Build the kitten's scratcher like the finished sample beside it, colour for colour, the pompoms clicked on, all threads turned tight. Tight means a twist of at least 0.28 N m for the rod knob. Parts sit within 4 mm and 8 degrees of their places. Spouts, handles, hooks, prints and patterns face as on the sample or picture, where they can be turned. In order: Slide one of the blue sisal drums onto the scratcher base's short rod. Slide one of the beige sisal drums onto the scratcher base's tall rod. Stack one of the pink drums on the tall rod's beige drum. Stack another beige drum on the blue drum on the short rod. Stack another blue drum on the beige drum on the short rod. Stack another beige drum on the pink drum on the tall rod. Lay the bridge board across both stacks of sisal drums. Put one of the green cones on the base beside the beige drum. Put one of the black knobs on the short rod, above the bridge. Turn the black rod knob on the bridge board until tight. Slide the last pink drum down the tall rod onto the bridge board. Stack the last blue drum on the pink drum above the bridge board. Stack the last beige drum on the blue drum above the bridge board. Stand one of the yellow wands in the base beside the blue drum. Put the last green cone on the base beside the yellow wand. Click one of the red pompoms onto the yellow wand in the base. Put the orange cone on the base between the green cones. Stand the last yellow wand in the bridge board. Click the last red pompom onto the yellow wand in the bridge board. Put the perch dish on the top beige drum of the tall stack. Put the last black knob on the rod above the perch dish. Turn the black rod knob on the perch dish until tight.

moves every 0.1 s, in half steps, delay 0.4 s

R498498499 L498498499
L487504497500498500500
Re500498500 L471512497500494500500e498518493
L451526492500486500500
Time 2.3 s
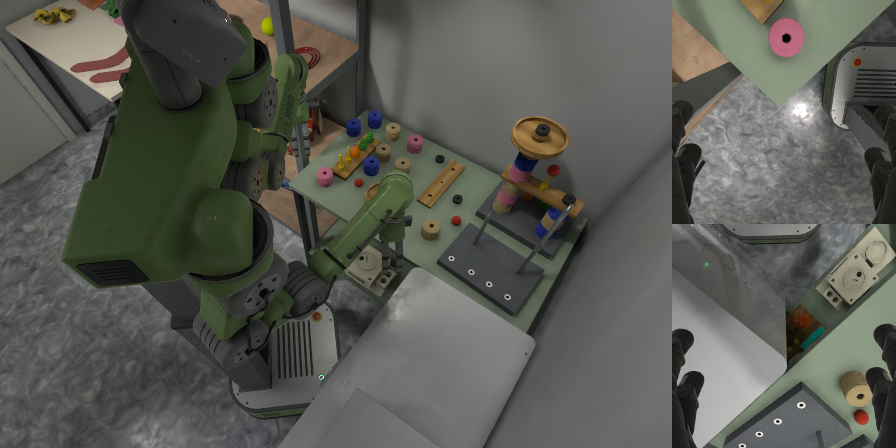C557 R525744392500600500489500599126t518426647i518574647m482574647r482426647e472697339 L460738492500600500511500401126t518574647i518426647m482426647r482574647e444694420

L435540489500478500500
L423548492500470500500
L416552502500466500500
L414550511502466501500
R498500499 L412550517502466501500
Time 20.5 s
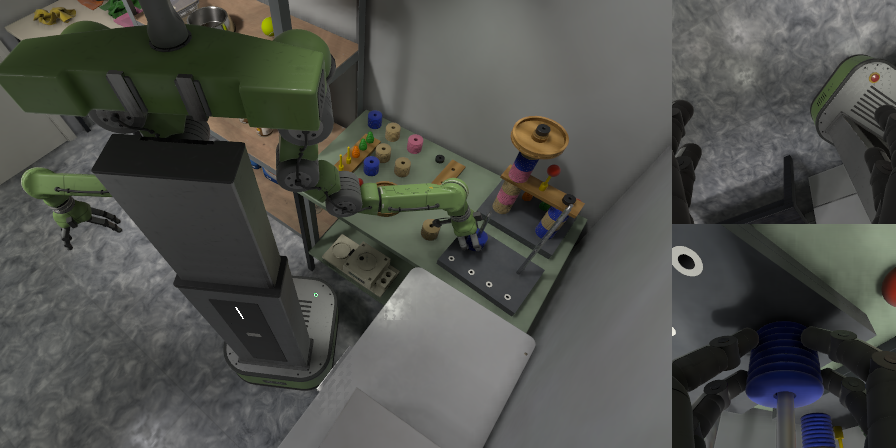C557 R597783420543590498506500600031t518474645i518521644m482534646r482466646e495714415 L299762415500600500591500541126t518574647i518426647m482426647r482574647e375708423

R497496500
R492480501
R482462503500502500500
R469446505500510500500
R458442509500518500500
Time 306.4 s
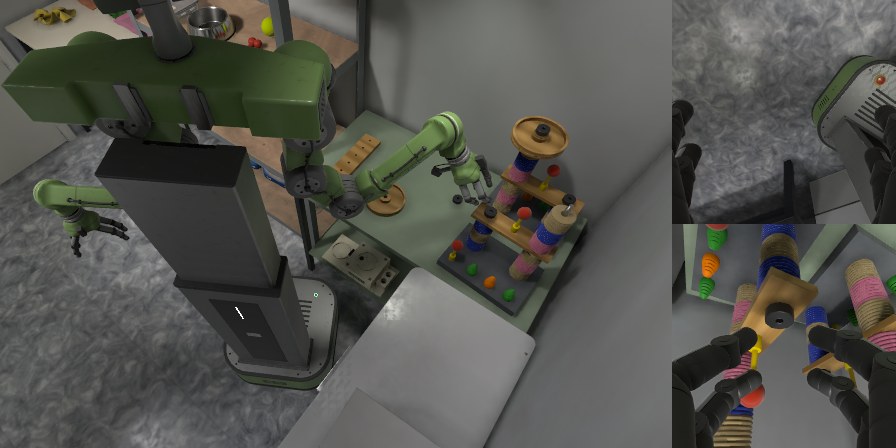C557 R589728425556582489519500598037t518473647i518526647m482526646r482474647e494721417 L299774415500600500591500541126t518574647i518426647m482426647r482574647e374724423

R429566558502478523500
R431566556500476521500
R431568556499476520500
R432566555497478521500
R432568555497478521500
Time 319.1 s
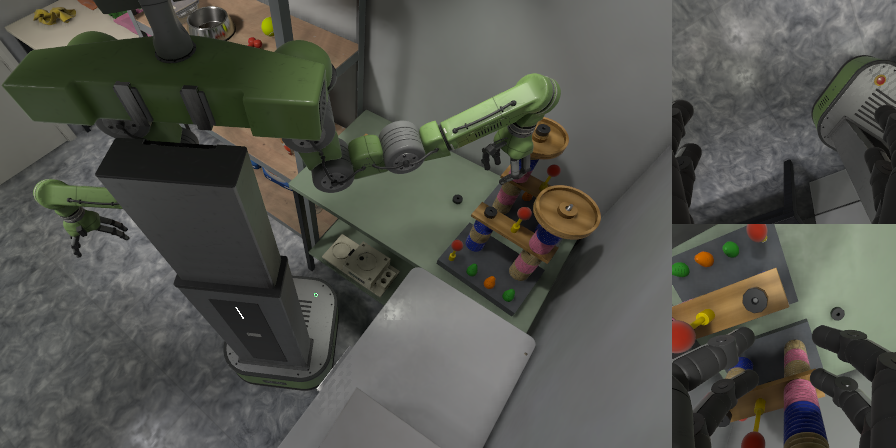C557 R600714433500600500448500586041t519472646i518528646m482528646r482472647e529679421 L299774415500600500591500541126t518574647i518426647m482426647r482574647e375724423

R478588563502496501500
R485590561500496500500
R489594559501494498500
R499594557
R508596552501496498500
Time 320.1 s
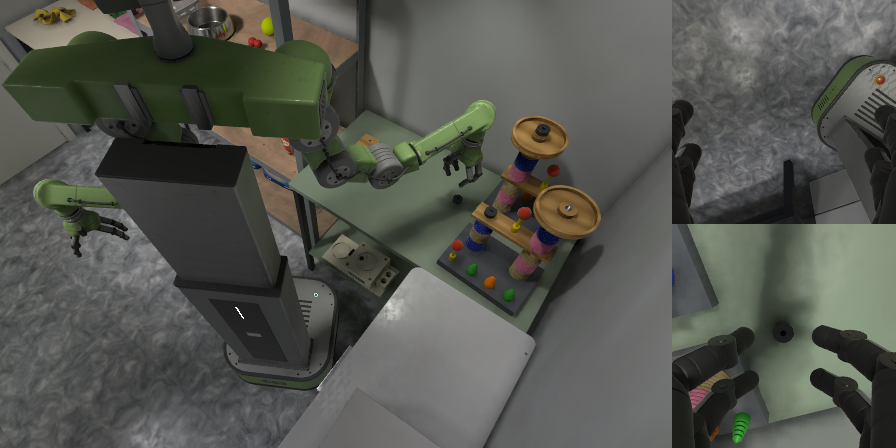C557 R589760466500600499442500581041t519472646i518528646m482528646r482472647e520708434 L299774416500600500591500541126t518574647i518426647m482426647r482574647e374724423

R524554500
R511530496
hold
hold
hold
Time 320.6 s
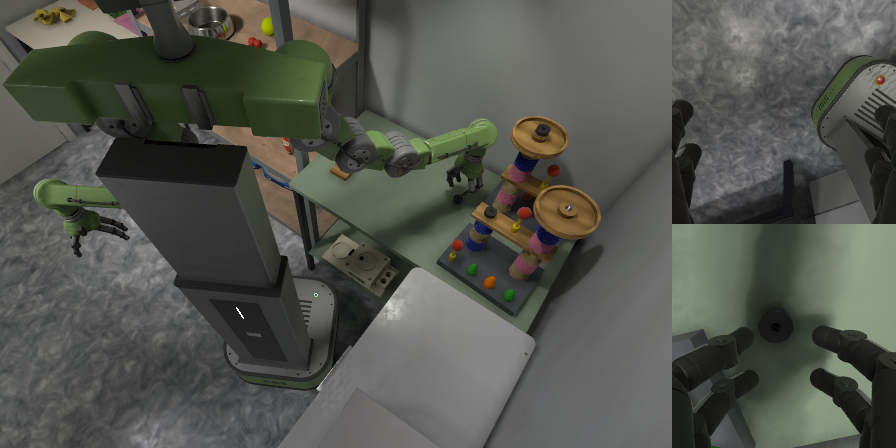C557 R598783472499600499440500580041t519472646i518528646m482528646r482472647e531702440 L299774416500600500591500541126t518574647i518426647m482426647r482574647e374724423

hold
R501498498
hold
R500496497
R498498496
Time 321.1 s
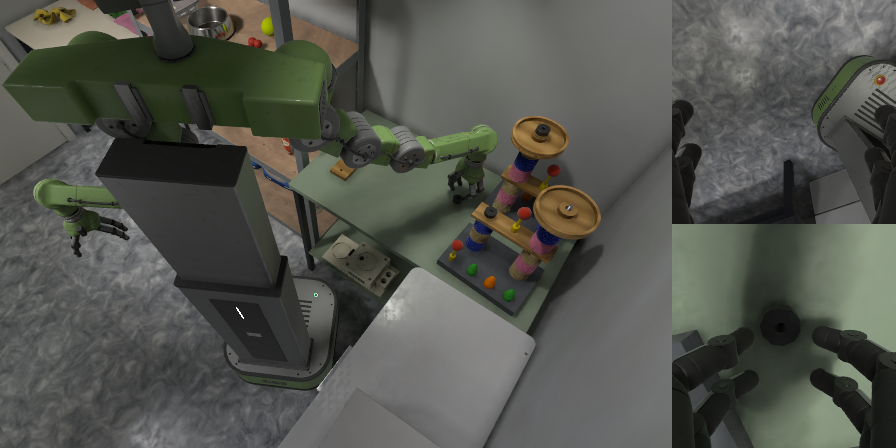C557 R600787472500600500440500580041t519472646i518528646m482528646r482472647e534700440 L299774416500600500591500541126t518574647i518426647m482426647r482574647e374724423

hold
hold
R498512499
R501526498
R501534498
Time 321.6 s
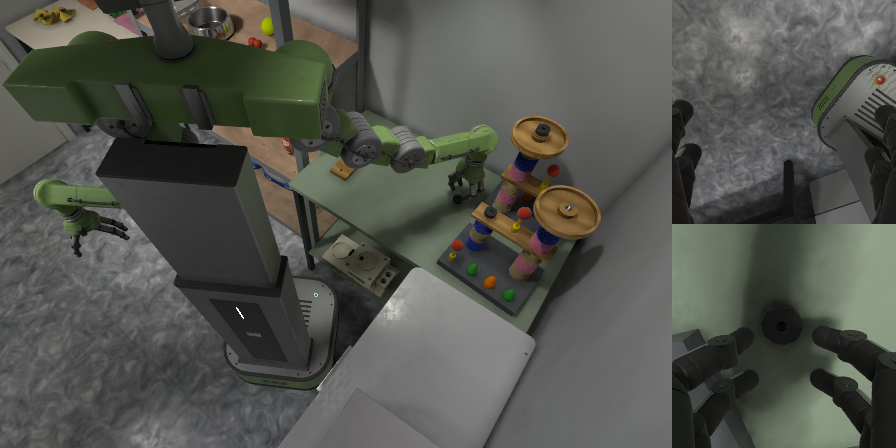C557 R600787472500600500440500580041t519472646i518528646m482528646r482472647e534700440 L299774416500600500591500541126t518574647i518426647m482426647r482574647e374724423

R500528500e550428522
R497516497e540438518
hold
hold
hold
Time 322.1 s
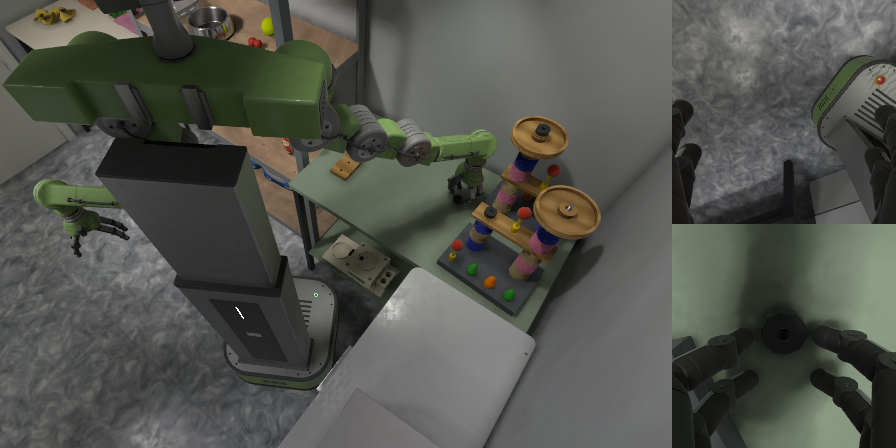C557 R600793472500600500440500580041t519472646i518528646m482528646r482472647e538695442 L299774416500600500591500541126t518574647i518426647m482426647r482574647e374724423

hold
hold
R497500500t500505500i500495500m500495500r500506500e493512496
Rt500511500i500489500m500490500r500511500e487524494
Rt500504499i500494499m500495499r500506499
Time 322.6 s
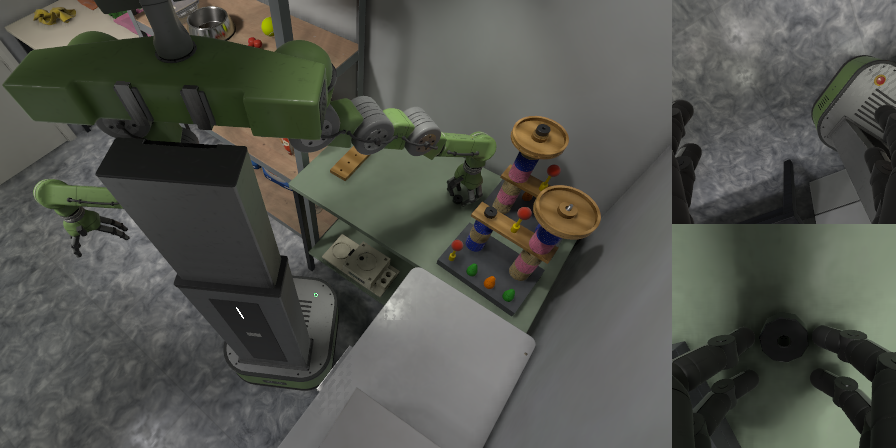C557 R600794472500600500440500580041t519472646i518528646m482528646r482472647e542688444 L299774416500600500591500541126t518574647i518426647m482426647r482574647e374724423

Rt500508497i500487496m500488496r500512496
Rt500514495i500479492m500482493r500518493
Rt500516495i500478492m500482494r500517493
Rt500517494i500477491m500487495r500513495
Rt500517494i500476491m500493498
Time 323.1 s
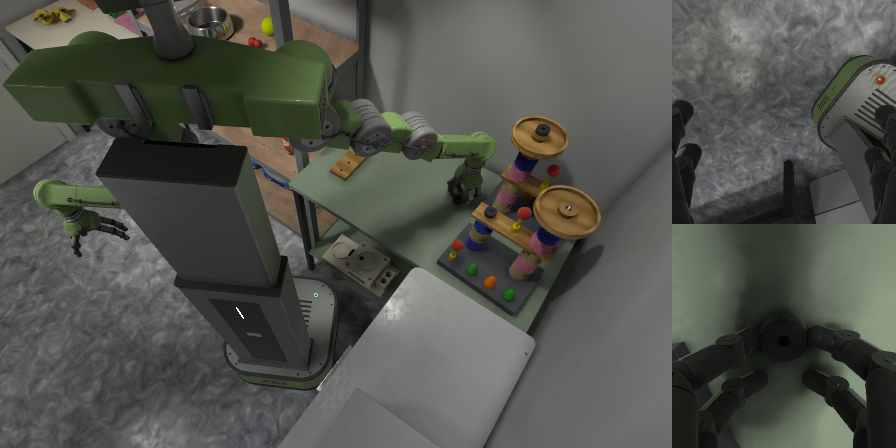C557 R600794472500600500440500580032t519476647i518524647m482521646r482480646e541691444 L299774416500600500591500541126t518574647i518426647m482426647r482574647e374724423

R501488498e484526491
R501468498
R492442493
R479418485
R468406476
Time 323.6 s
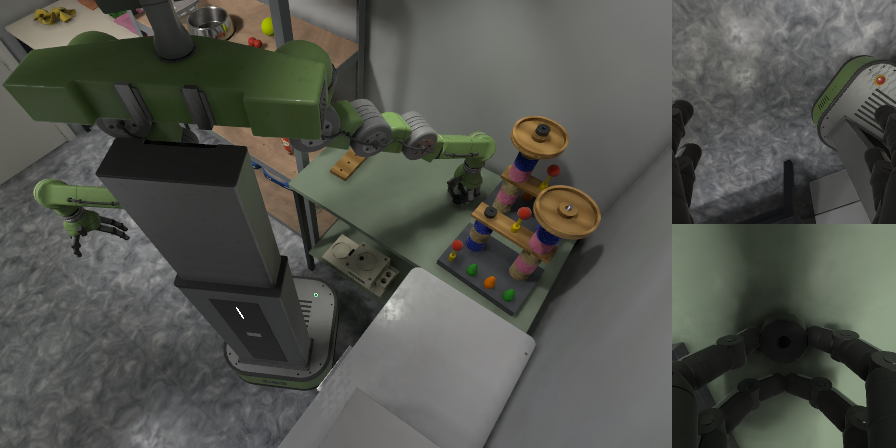C557 R600794472500600500440500580029t519478646i518523646m482506641r482494641e541691444 L299774416500600500591500541126t518574647i518426647m482426647r482574647e374724423

R466398469502500501500
R472396462
R477398459
R484400457
R488400456
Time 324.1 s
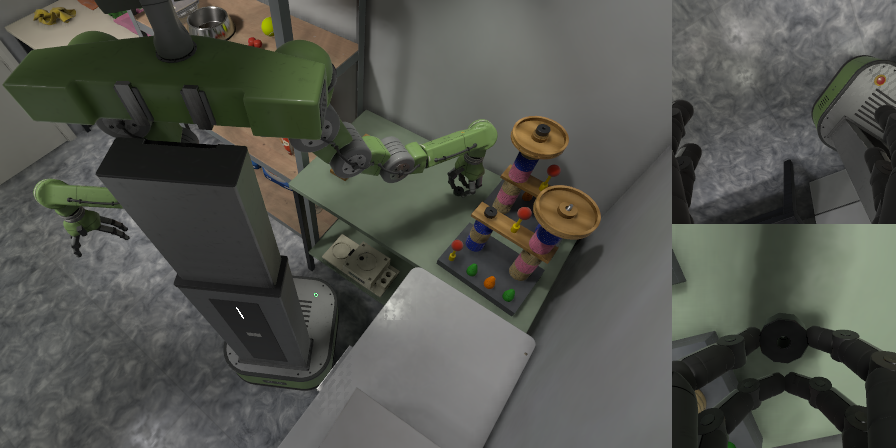C557 R596777469501600500440500580029t519478646i518523646m482506641r482494641e527706437 L299774416500600500591500541126t518574647i518426647m482426647r482574647e375724423

R493400449
R497400448
R506402444
R511404441
R518408439
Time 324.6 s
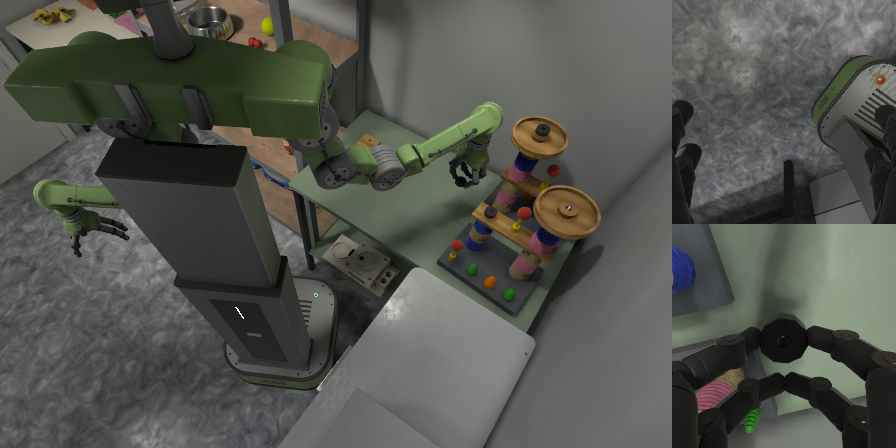C557 R591751458501600501440500580029t519478646i518523646m482506641r482494641e521707431 L299774415500600500591500541126t518574647i518426647m482426647r482574647e374724423

R522408437
R527412434
R533416434
R539420433
R543424431
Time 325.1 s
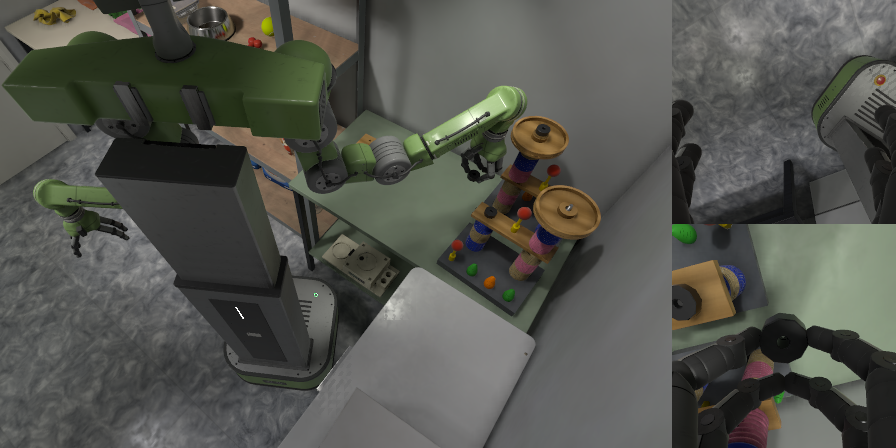C557 R594727444500600501440499580029t519478646i518523646m482506641r482494641e524694426 L299774415500600500591500541126t518574647i518426647m482426647r482574647e374724423

R549430431
R554434431
R559440432
R563444430
R565450430
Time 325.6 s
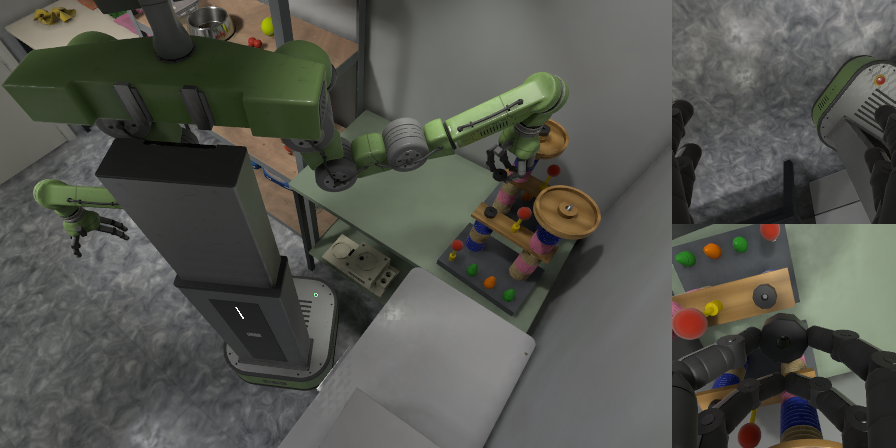C557 R604707427500600501440499580029t519478646i518523646m482506641r482494641e532674419 L299774415500600500591500541126t518574647i518426647m482426647r482574647e374724423

R571456429
R572468435
R567480444
R556492453
R537508469
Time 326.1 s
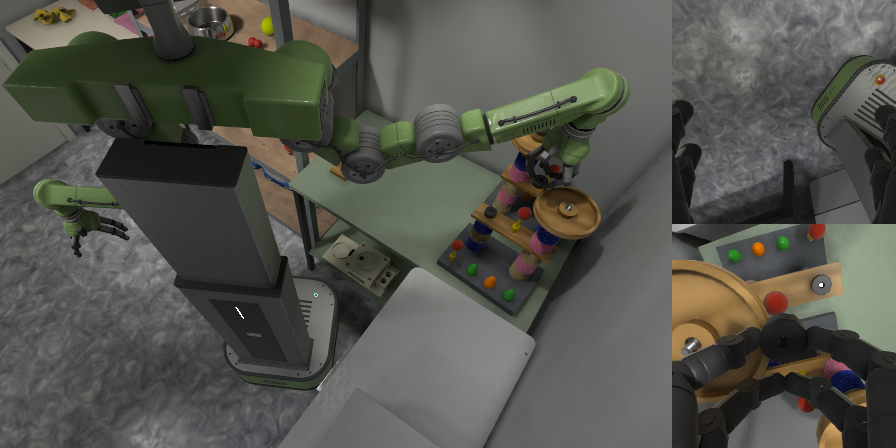C557 R620693409499600501440499580029t519478646i518523646m482506641r482494641e546657412 L299774415500600500591500541126t518574647i518426647m482426647r482574647e374724423

R521522484
R510522495
Re494484500
Re493484502
Re496488502
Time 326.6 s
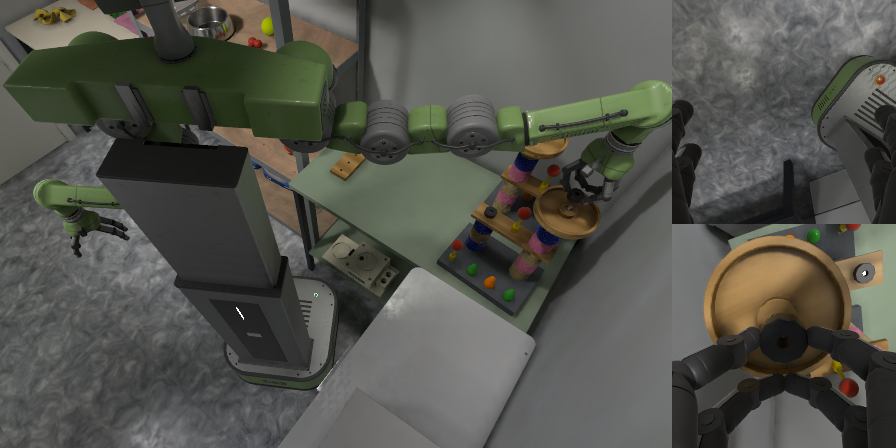C557 R634691397499600501440499580029t519478646i518523646m482506641r482494641e560645404 L300774415500600500591500541126t518574647i518426647m482426647r482574647e374724423

R496500502
hold
hold
hold
R497498500
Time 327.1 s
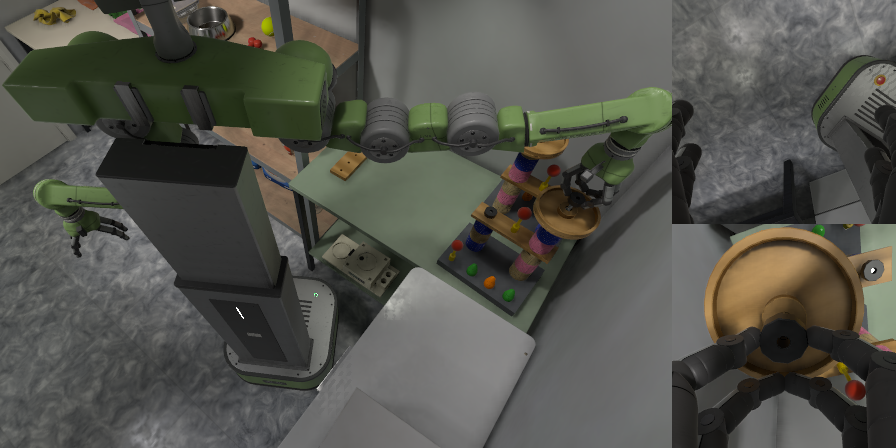C557 R635693396500600500440500580029t519478646i518523646m482506641r482494641e560644404 L299774415500600500591500541126t518574647i518426647m482426647r482574647e374724423

R497502500
R496506499
R494510500
R496512499
R497510500
R497510500
R496510502
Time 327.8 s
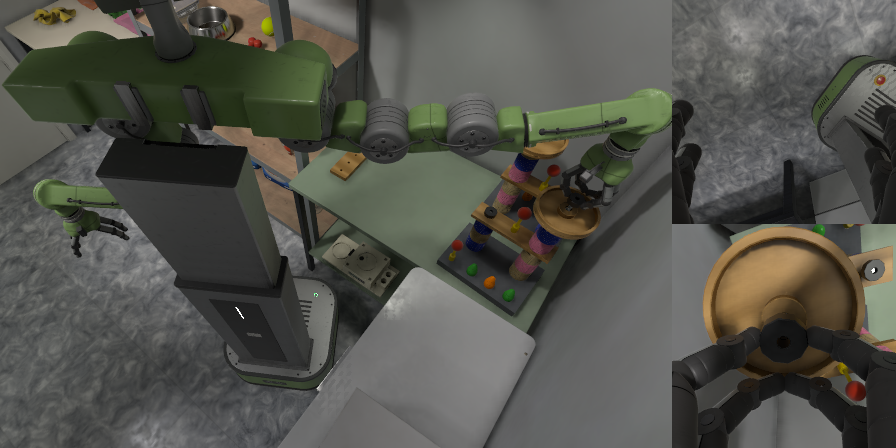C557 R635694397500600500440500580029t519478646i518523646m482506641r482494641e560644404 L299774415500600500591500541126t518574647i518426647m482426647r482574647e374724423

R497512500
R499508502
hold
hold
R503506497500544500500t500521492i500470488m500489494r500511494
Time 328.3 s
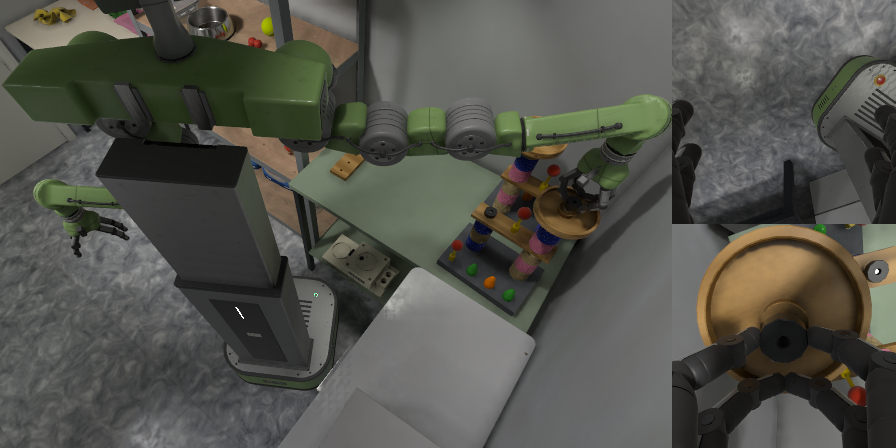C557 R635697396500600500440500580029t519478646i518523646m482506641r482494641e559647404 L299774415500600500591500541126t518574647i518426647m482426647r482574647e374724423

R505506488500590500500t500531485i500456476m500475484r500525484
R505506485500612500500t500536480i500451469m500470478r500530478
R502506483500614500500t500537479i500450467m500469477r500531477
R497504485500614500500
R495504485500614500500i500449468r500531478
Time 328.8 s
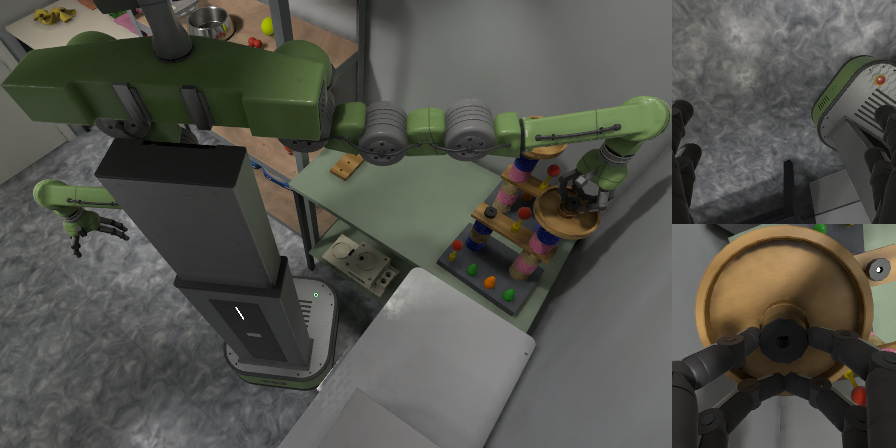C557 R635697396500600500449500586028t519478646i518523646m482506641r482494641e560648404 L299774415500600500591500541126t518574647i518426647m482426647r482574647e375724423

R492504485500616500500
R488504487500616500500
R485504490500616500500
R484506491500614500500
R483506496500616500500
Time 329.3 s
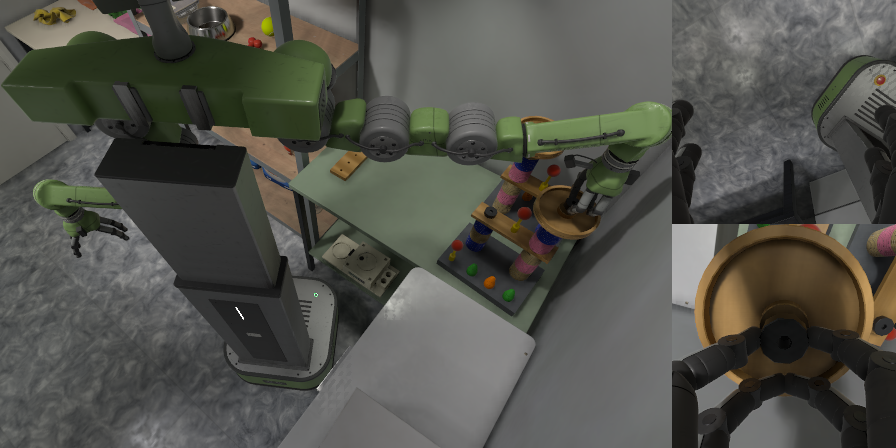C557 R635698392500600500534500594027t519479646i518522646m482505640r482495640e560649402 L299774415500600500591500541126t518574647i518426647m482426647r482574647e374724423

R482506500500616500500
R482504503499616502500
R483506504499608502500
R489504504499570502500
R493504502500530500500
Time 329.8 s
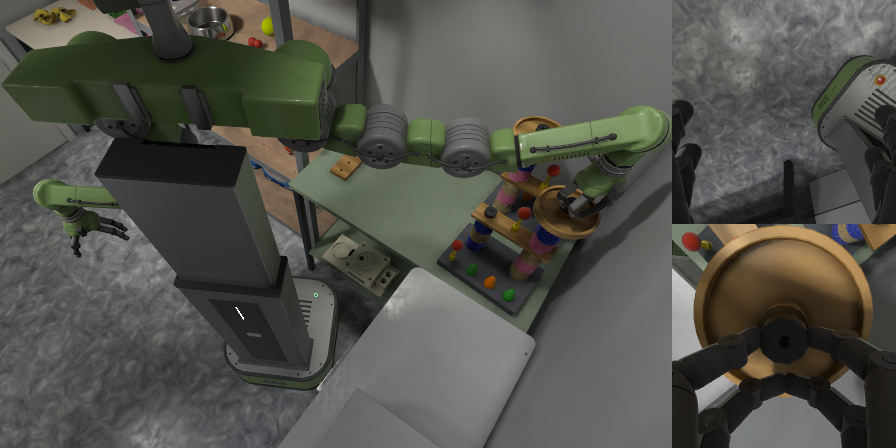C557 R632698390500600500599500512027t519479646i518522646m482505640r482496640e559657400 L299774415500600500591500541126t518574647i518426647m482426647r482574647e374724423

hold
hold
R498498499500500500500
hold
hold
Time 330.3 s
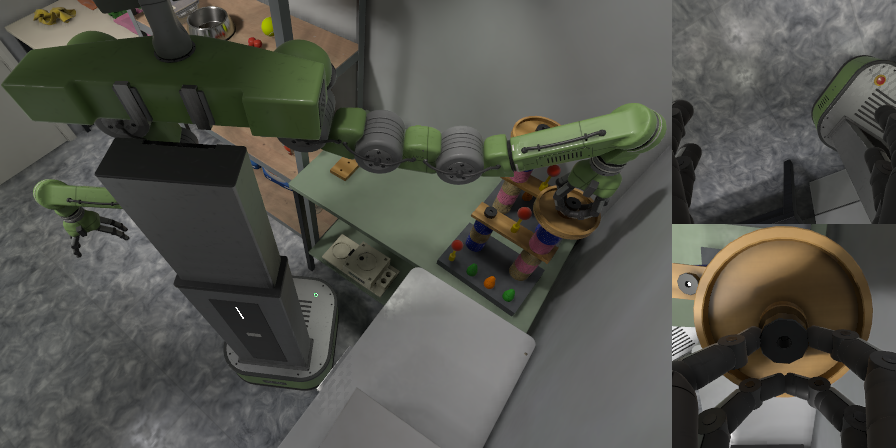C557 R629698390501600500583500444027t519479646i518522646m482505640r482496640e558663401 L299774415500600500591500541126t518574647i518426647m482426647r482574647e374724423

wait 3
Rm500470477r500530478
Rm500471477r500529478
Rt499535481i500451469m500473479r500527479
R497500500500502500500t500518494i500473490m500487492r500513492
R497504500499504502500t501500500i500499500m500503500r500497500
R496506499499506502500t501499500i500501500m500505500r500495500
R496506499499506502500t500499500i500501500m500505501r500495501
R500504497499478502500t500499500i500501500
R508502497500430500500t500497500i500502500m500503501r500497501
